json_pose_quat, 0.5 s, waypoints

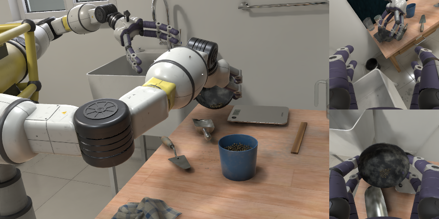R 847 145 121, 21 76 -62, 96 -27 0, 144, tips 30 -87 235, 29 82 235, -29 81 235, -29 -86 235. L 631 395 247, 67 -56 -49, -74 -55 -37, 202, tips 29 117 235, 29 -117 235, -29 -117 235, -29 117 234. Camera 654 -1218 583, -1 93 -36, 99 -3 -10
{"right": {"position": [0.847, 0.145, 0.121], "rotation": [0.263, -0.717, -0.543, -0.349], "gripper": 0.144, "thumb": [0.030, -0.087, 0.235], "index": [0.029, 0.082, 0.235], "middle": [-0.029, 0.081, 0.235], "ring": [-0.029, -0.086, 0.235]}, "left": {"position": [0.631, 0.395, 0.247], "rotation": [0.066, 0.725, -0.468, 0.501], "gripper": 0.202, "thumb": [0.029, 0.117, 0.235], "index": [0.029, -0.117, 0.235], "middle": [-0.029, -0.117, 0.235], "ring": [-0.029, 0.117, 0.234]}}

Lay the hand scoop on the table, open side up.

{"right": {"position": [0.874, 0.021, 0.151], "rotation": [0.090, -0.787, -0.598, -0.122], "gripper": 0.129, "thumb": [0.030, -0.077, 0.236], "index": [0.029, 0.064, 0.235], "middle": [-0.029, 0.063, 0.235], "ring": [-0.029, -0.066, 0.236]}, "left": {"index": [0.029, -0.117, 0.234], "middle": [-0.029, -0.117, 0.234]}}
